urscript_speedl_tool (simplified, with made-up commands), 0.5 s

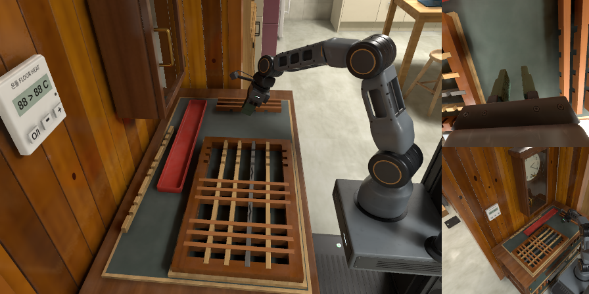R 78 622 1049, -42 91 5, 11 0 99, 24. Camera 1488, -2 61 80, 100 3 0

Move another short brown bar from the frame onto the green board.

speedl(in_tool([-0.004, -0.236, -0.001, 0.00, 0.00, 0.00]), a=5)
rq_move(190)
